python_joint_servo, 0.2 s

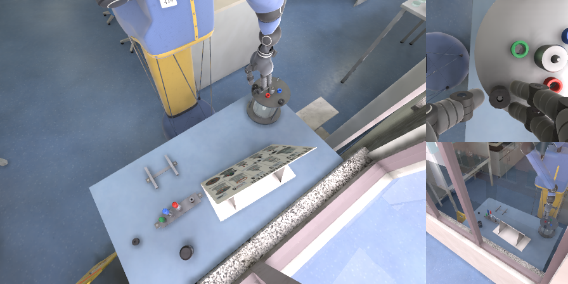R joints 130 -7 -129 119 -35 17 -154, 539 156 192, 0 0 -100, 100 7 0, 31, tips 0 -27 176, 15 25 178, -15 26 178. Torso joints 790. Base. Camera 962 -373 922, -35 24 -90, 55 83 0
arm.servo_j([2.265, -0.119, -2.254, 2.073, -0.609, 0.299, -2.687])
arm.gripper.move(0.031)
arm.move_thumb(0.000, -0.027, 0.176)
arm.move_index(0.015, 0.025, 0.178)
arm.move_middle(-0.015, 0.026, 0.178)
torso.move(0.790)
base.move(0.000, 0.000, 0.000)

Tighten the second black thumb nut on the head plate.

arm.servo_j([2.284, -0.132, -2.274, 2.073, -0.575, 0.307, -2.897])
